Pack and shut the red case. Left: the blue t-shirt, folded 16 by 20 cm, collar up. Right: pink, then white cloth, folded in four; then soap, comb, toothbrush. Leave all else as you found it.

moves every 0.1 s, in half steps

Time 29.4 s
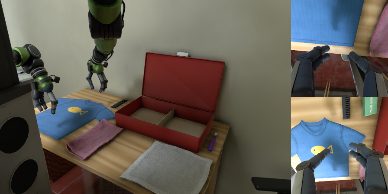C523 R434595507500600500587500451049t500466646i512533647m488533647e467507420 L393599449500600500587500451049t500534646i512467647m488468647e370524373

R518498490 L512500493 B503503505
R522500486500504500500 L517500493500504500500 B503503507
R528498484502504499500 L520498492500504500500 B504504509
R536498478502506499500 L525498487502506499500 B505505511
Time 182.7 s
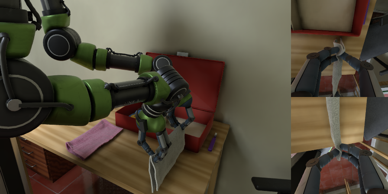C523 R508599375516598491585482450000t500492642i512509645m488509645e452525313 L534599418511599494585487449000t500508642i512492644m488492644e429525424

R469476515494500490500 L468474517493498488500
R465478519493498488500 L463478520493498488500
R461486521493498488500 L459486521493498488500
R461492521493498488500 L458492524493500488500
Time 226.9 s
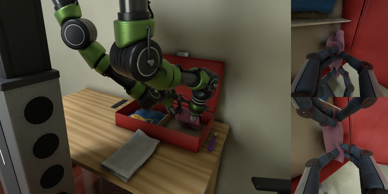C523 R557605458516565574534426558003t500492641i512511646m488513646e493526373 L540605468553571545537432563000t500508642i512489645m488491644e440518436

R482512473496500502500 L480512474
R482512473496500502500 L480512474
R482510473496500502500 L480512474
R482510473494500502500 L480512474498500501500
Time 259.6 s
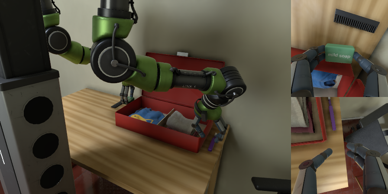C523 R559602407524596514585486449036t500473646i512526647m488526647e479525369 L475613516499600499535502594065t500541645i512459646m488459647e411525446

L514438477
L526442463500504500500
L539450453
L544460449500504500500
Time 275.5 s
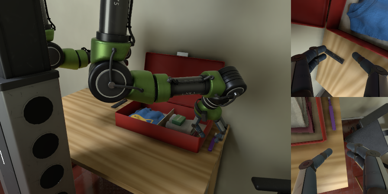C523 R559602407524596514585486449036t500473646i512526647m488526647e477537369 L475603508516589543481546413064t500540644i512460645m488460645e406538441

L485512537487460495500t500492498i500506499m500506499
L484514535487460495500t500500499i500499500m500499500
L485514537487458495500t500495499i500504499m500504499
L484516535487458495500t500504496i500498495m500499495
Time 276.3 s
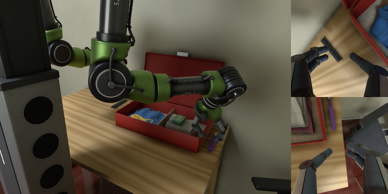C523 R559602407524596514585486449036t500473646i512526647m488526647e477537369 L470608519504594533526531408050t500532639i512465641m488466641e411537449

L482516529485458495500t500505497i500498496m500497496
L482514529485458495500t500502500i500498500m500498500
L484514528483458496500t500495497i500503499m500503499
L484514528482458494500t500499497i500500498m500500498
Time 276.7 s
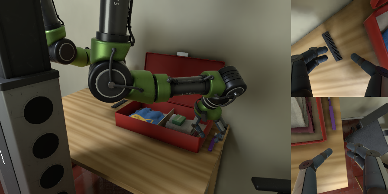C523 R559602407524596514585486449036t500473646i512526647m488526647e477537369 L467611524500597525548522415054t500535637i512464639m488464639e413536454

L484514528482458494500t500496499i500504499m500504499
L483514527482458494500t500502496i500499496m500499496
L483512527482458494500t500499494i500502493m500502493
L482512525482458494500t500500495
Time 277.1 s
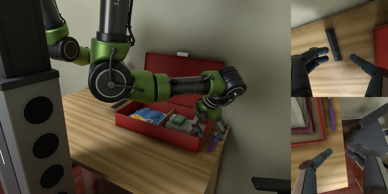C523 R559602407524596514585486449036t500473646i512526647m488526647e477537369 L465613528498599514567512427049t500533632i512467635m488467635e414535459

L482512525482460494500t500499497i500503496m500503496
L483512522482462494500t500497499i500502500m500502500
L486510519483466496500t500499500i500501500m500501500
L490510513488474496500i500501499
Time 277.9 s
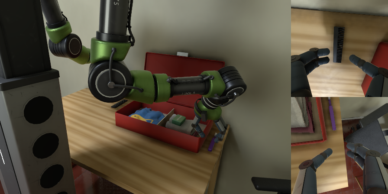C523 R559602407524596514585486449036t500473646i512526647m488526647e477537369 L462617533500600500586500449044t500531630i512470630m488470631e415533466

hold
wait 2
L497500499
L497502499
L496508500
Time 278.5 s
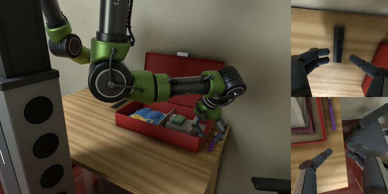C523 R559602407524596514585486449036t500473646i512526647m488526647e477537369 L461617533500600500586500449044t500531630i512470630m488470631e415533466

L496514500
L496518500501498502500
L496522500m500501500
L496522500
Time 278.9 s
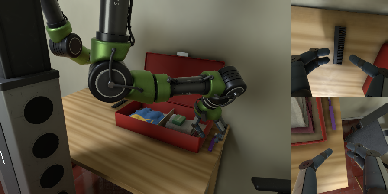C523 R559602407524596514585486449036t500473646i512526647m488526647e477537369 L461620533500600500587501450044t500531630i512470630m488470631e415533467

L496524500501498502500
L496524500
L497524499
L497524499501500502500
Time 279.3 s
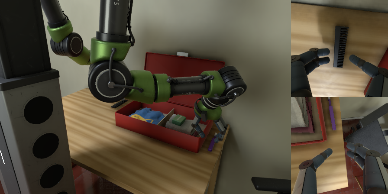C523 R559602407524596514585486449036t500473646i512526647m488526647e477537369 L460624533499600501587501451043t500531630i512470630m488470631e416532469

L499524498
L499524498
L499524498
L499522498
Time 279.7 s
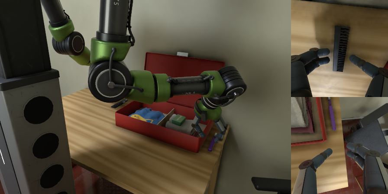C523 R559602407524596514585486449036t500473646i512526647m488526647e477537369 L460628533498600501587502451043t500531630i512470630m488470631e417532471

L499520498
L499514498
L499508498
hold
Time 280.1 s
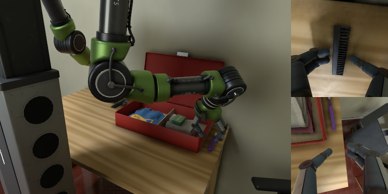C523 R559602407524596514585486449036t500473646i512526647m488526647e477537369 L460631533498600501587502451043t500531629i512470630m488470631e418531473

hold
hold
Lt500496500i500504500m500505499
Li500505500
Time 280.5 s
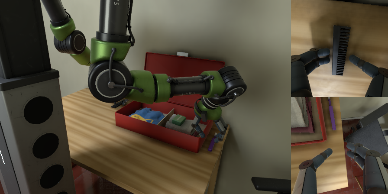C523 R559602407524596514585486449036t500473646i512526647m488526647e477537369 L460631533498600501587502451040t500529629i512472630m488472631e418531473

Lt500495500m500505499
L497502499t500496500i500505500m500505500
Lt500496500i500505500m500505500
Lt500496500m500505500
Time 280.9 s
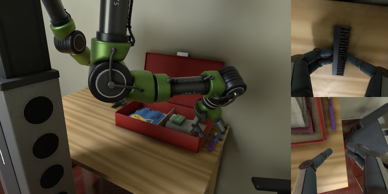C523 R559602407524596514585486449036t500473646i512526647m488526647e477537369 L461631533498600501587502451030t500525629i512478630m488478630e418531473

Lt500496500i500505500m500505500
Lt500501500i500505500m500500501
Lt500499500i500501500m500501500
Lt500497499i500501499m500502499
hold
Lt500496499i500502499
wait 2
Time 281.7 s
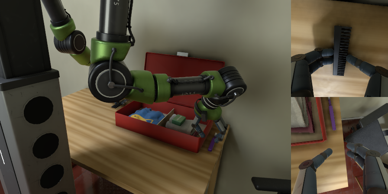C523 R559602407524596514585486449036t500473646i512526647m488526647e477537369 L460631533498600501587502451027t500524629i512479630m488480631e418531473

L497494499m500503499
L497486499
L497478499
L499474498
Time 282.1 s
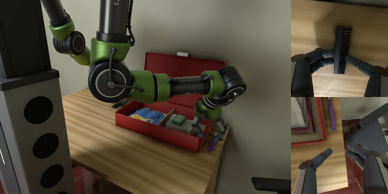C523 R559602407524596514585486449036t500473646i512526647m488526647e477537369 L460629533498600501587502451023t500521628i512481630m488482630e417531472

L499474498t500498500i500502500
L499474498t500498500i500502500m500502500
L500474500t500497502i500504501m500504501
L499476498t500497502i500504501
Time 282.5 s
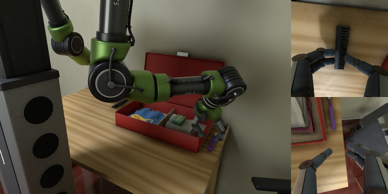C523 R559602407524596514585486449036t500473646i512526647m488526647e477537369 L460625533498600501587502451018t500519629i512483630m488484630e416532469

L499482498t500497502i500504501m500504501
Lt500495500i500505500m500505500
Lt500495500i500505500m500505500
Lt500494500i500505500m500505500
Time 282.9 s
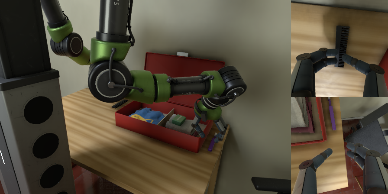C523 R559602407524596514585486449036t500473646i512526647m488526647e477537369 L460623533498600501587502451008t500514630i512489631m488489631e416533468

Lt500495500i500505500m500505500
Lt500495500i500505500m500505500
Lt500499500i500499500m500499500
L499496498500502500500t500505500i500494500m500493500
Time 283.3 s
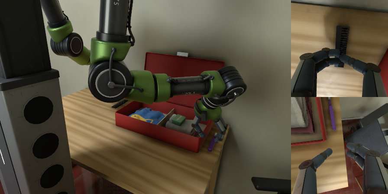C523 R559602407524596514585486449036t500473646i512526647m488526647e477537369 L460623533498600501587502451000t500509630i512492631m488493631e416533468

L497492497502506499500t500502500i500498500m500498500
L494486496503516497500t500508500i500492500m500491500
L491478493505524496500t500502500i500499500m500498500
L490472491506534493500t500509500i500490500m500490500
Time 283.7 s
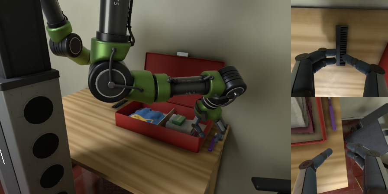C523 R559602407524596514585486449036t500473646i512526647m488526647e477537369 L460621533500600503582502443012t500515630i512486631m488486631e415533467

L486470488508540492500t500504500i500497500m500497500
L485472485510544494500t500509500i500491500m500491500
L483476485514546496500t500504500i500497500m500497500
L483482485515546500500t500508500i500491500m500491500
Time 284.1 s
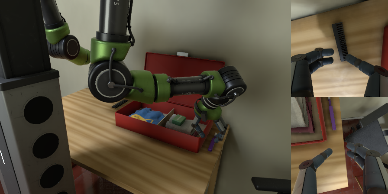C523 R559602407524596514585486449036t500473646i512526647m488526647e477537369 L457617531504600508566504425027t500523630i512479631m488479631e413534463

L483484485518546501500t500504500i500496500m500496500
L484486487518546501500t500508500i500491500m500491500
L483486485518546501500t500503501i500499500m500499500
L483488485518546501500t500508502i500491502m500491502
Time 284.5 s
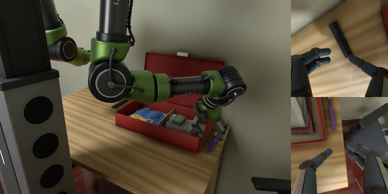C523 R559602407524596514585486449036t500473646i512526647m488526647e477537369 L455615529507598517545512411040t500530630i512473631m488473631e412536459

L480490484518546501500t500506505i500496502m500496502
L481490486518546501500t500508505i500490506m500491506
L481492486518546501500t500507509i500492509m500492509
L483492485518546501500t500509511i500489513m500489513
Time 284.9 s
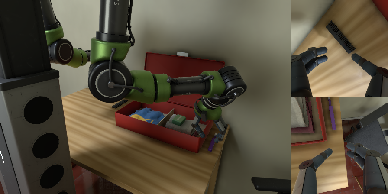C523 R559602407524596514585486449036t500473646i512526647m488526647e477537369 L452613527512596525520522405060t500539638i512462639m488462639e410537453

L483492485518546501500t500505507i500495506m500495506
L484492487517544504500t500507505i500494505m500494505
L484492487516544506500t500502502i500499502m500498502
L484494487515544509500t500510502i500490503m500490503
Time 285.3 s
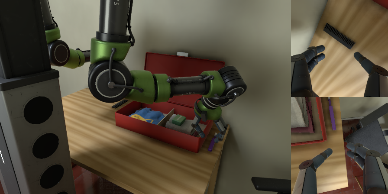C523 R559602407524596514585486449036t500473646i512526647m488526647e477537369 L450612525517594530496531405074t500546645i512455646m488455646e408538448

L484494487514546512500t500501501i500499501m500500501
L484494487512546514500t500507500i500492500m500493500
L485494489512546514500t500502500i500498500m500498500
L486494488512544514500t500511500i500489500m500489500
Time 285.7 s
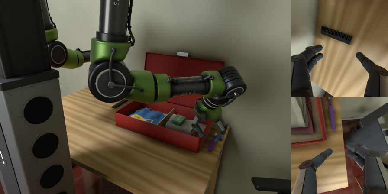C523 R559602407524596514585486449036t500473646i512526647m488526647e477537369 L447611524518593532469536412085t500552645i512449647m488450647e406538445

L486494488514544514500t500504500i500499500m500498500
L487494490514544514500t500508500i500492500m500492500
L487494490514546514500t500504500i500497500m500497500
L485496489512546514500t500510500i500488500m500489500
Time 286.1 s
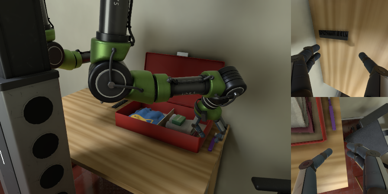C523 R559602407524596514585486449036t500473646i512526647m488526647e477537369 L446610522519592535446539426100t500560646i512442647m488443647e405538441

L486496488512546514500t500505500i500497500m500496500
L487498490512542514500t500508500i500491500m500490500
L487498490512538512500t500503500i500497500m500497500
L491498493510530509500t500506500i500492500m500492500
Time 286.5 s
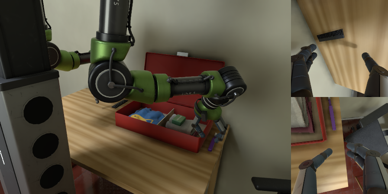C523 R559602407524596514585486449036t500473646i512526647m488526647e477537369 L444610521521591536427539443117t500568646i512434647m488434647e403538437

L493498494507522506500
hold
L497498497503506503500
hold
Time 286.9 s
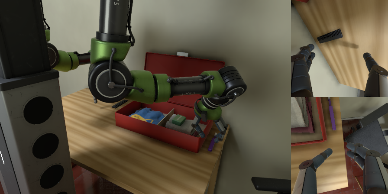C523 R559602407524596514585486449036t500473646i512526647m488526647e477537369 L443610520521591536422538450125t500571646i512429647m488429647e402538436

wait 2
Lt500501500i500499500
Lt500507497i500493497m500493497
Lt500518491i500482491m500482491
Lt500526485i500474485m500473485
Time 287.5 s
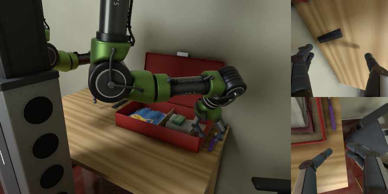C523 R559602407524596514585486449036t500473646i512526647m488526647e477537369 L443610520521591537422538450126t500578643i512424645m488423645e401538435

Lt500525484i500474484m500474484
hold
hold
hold
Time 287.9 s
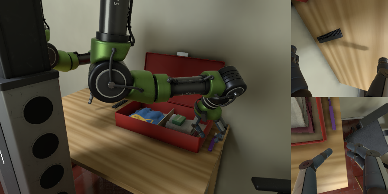C523 R559602407524596514585486449036t500473646i512526647m488526647e477537369 L443610520521591537422538450126t500602628i512399629m488399629e401538435

Lt500501499
hold
L500500500500504500500
L500500500499510503500t500499500i500501500m500501500
L500498500499518507500t500496503i500503502m500503502
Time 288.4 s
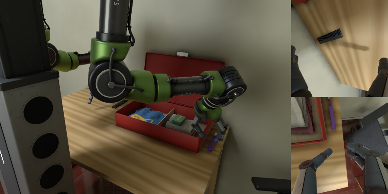C523 R559602407524596514585486449036t500473646i512526647m488526647e477537369 L443610520521591536420537453126t500602627i512399629m488399629e402538436

L500498500500526511500t500498502i500501501m500501501
L501498502501534513500t500494505i500505504m500505504
L501498502500540515500t500498501i500501501m500501501
L501498502501542517500t500494504i500505503m500505503
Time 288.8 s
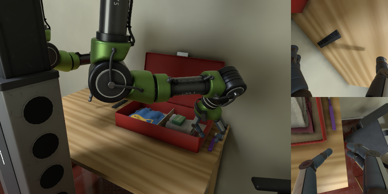C523 R559602407524596514585486449036t500473646i512526647m488526647e477537369 L443610521521593532410531469126t500597631i512402632m488402632e402538436

L501498502501544517500t500499500i500503501m500503501
L503500503501544517500t500498500i500504501m500504501
L503500503501544517500t500497502i500501501m500501501
L503500503499544518500t500499500m500501500
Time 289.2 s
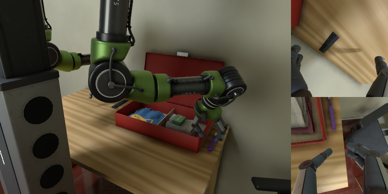C523 R559602407524596514585486449036t500473646i512526647m488526647e477537369 L444610521519594527403522492126t500594633i512405633m488405633e403538438

L503500503499544518500t500496502i500503502m500504502
L506500504501542517500t500499501i500499499m500500499
L507500506501542517500t500497503i500503501m500504503
L507498506501544517500i500503502
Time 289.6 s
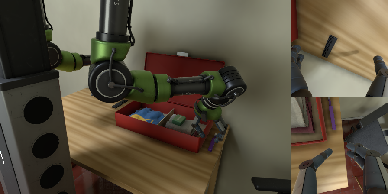C523 R559602407524596514585486449036t500473646i512526647m488526647e477537369 L445610522516596522402512516126t500592635i512407634m488408635e403538439

L506498504501544517500t500496503m500505504
L506500504501544517500i500504503
L506500504500544515500t500498501i500502501m500501500
L507500506499544513500t500495503i500505503m500504502
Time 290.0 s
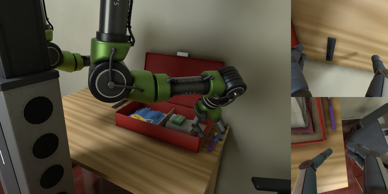C523 R559602407524596514585486449036t500473646i512526647m488526647e477537369 L446610523511598518408503540126t500588637i512411637m488412638e404538439

L507500506498544512500t500499500i500502501m500501500
L507502506500544511500t500494503i500506503m500505503
L507502506500546511500t500500501i500502502m500501502
L509502507499546509500t500496502i500504502m500502501
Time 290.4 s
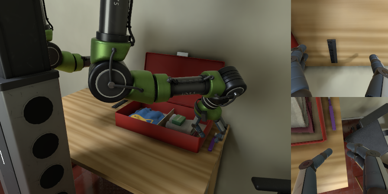C523 R559602407524596514585486449036t500473646i512526647m488526647e477537369 L447611524509598515421498561126t500585639i512415640m488415640e404538439

L510502509499546509500t500503499i500498500m500499500
L512502508499546509500t500497501i500502501m500503501
L513502510499546509500t500502499i500499500m500499500
L513502510498546510500t500498501i500503501m500502501
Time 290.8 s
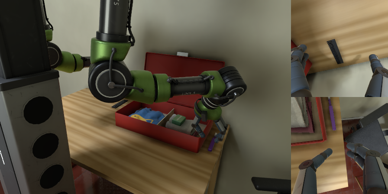C523 R559602407524596514585486449036t500473646i512526647m488526647e477537369 L450611526508599512440495580126t500584639i512415640m488416640e404538439

L513504510498546510500t500503499i500501501m500499500
L513504510498546510500t500498501i500503502m500502501
L515504509499546509500t500501499i500499500m500499500
L515504511499546509500t500496502i500503501m500503501
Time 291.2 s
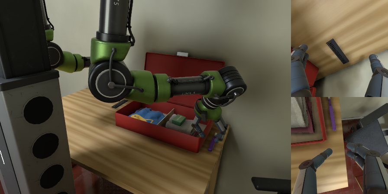C523 R559602407524596514585486449036t500473646i512526647m488526647e477537369 L452612527505600508463494593126t500584639i512417641m488416640e404538440

L515506511499544509500t500502499i500501500m500500501
L515506511499544509500t500500501i500503501m500503501
L515508509499544507500t500493503i500507503m500507503
L514508512499546507500t500497502i500500501m500502501
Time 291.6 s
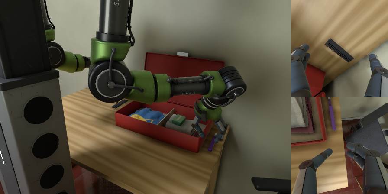C523 R559602407524596514585486449036t500473646i512526647m488526647e477537369 L455614529501600507487493599126t500581641i512421643m488420642e405538441

L514508512497546508500t500493503i500503502m500506503
L514512512497546508500t500504499i500496499m500496499
L515516509496546506500t500498501i500503501m500501501
L515522509495546504500t500503499i500498499m500497499
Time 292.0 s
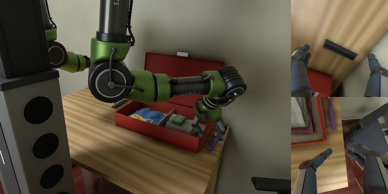C523 R559602407524596514585486449036t500473646i512526647m488526647e477537369 L457616531498600505513496599126t500581642i512421643m488420643e407538443

L515524511495546504500t500501500i500499500m500499500
L514524512494542502500t500501500m500499500
L512524508496536502500
L509518507498528501500m500501500
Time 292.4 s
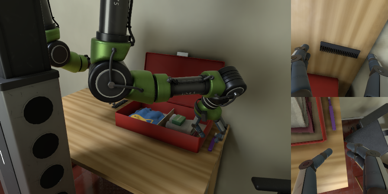C523 R559602407524596514585486449036t500473646i512526647m488526647e477537369 L459620533497600502536499593126t500582642i512419643m488419643e409538446

L506512504498518501500
hold
hold
L499500498500502500500
